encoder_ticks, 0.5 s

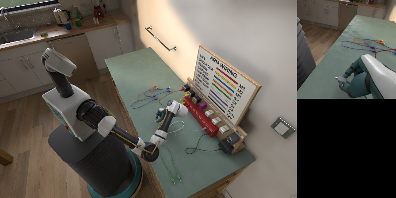R joints 16 49 102 99 -102 -27, 368 -303 105, -44 24 -86, 49 87 0, 1, tips 18 36 124, 17 58 126, 7 45 63, -10 43 56, -22 42 51. Torso joints 350. Base. Camera -176 -721 1039, 52 46 -72, 62 -78 -6
2232,2602,3207,3172,892,1746,1,18,36,124,17,58,126,7,45,63,-10,43,56,-22,42,51,350,0,0,2048

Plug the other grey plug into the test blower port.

2225,2655,3209,3109,900,1960,0,18,50,119,19,43,121,7,45,63,-11,42,56,-22,42,51,350,0,0,2048
